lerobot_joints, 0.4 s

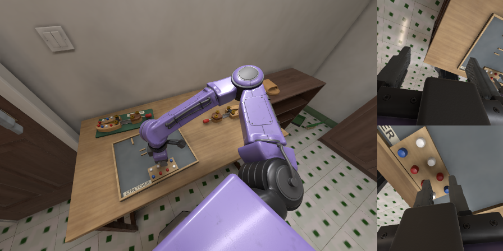R joints 114 44 62 127 -58 -85 39, 381 -124 63, 0 0 -100, 89 -45 0, 29. L joints 142 9 18 57 16 -107 43, 600 240 317, 0 0 -100, 0 -100 0, 94. Torso joints 640. Base. Head -39 49. Camera 111 -49 594, 51 -41 -75, -63 -78 0
{"right_j1.pos": 113.7, "right_j2.pos": 43.8, "right_j3.pos": 62.2, "right_j4.pos": 126.8, "right_j5.pos": -58.0, "right_j6.pos": -85.0, "right_j7.pos": 39.3, "right_grip.pos": 31, "left_j1.pos": 142.3, "left_j2.pos": 9.4, "left_j3.pos": 17.6, "left_j4.pos": 56.7, "left_j5.pos": 16.3, "left_j6.pos": -107.3, "left_j7.pos": 43.4, "left_grip.pos": 100, "t1.pos": 640.4, "forward.pos": 0.0, "left.pos": 0.0, "turn_left.pos": 0.0, "pan.pos": -39.0, "tilt.pos": 48.8}

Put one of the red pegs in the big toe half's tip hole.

{"right_j1.pos": 112.9, "right_j2.pos": 43.9, "right_j3.pos": 61.9, "right_j4.pos": 126.7, "right_j5.pos": -59.2, "right_j6.pos": -84.2, "right_j7.pos": 38.7, "right_grip.pos": 31, "left_j1.pos": 142.3, "left_j2.pos": 9.4, "left_j3.pos": 17.6, "left_j4.pos": 56.7, "left_j5.pos": 16.3, "left_j6.pos": -107.4, "left_j7.pos": 43.4, "left_grip.pos": 100, "t1.pos": 640.4, "forward.pos": 0.0, "left.pos": 0.1, "turn_left.pos": 0.0, "pan.pos": -39.0, "tilt.pos": 48.8}
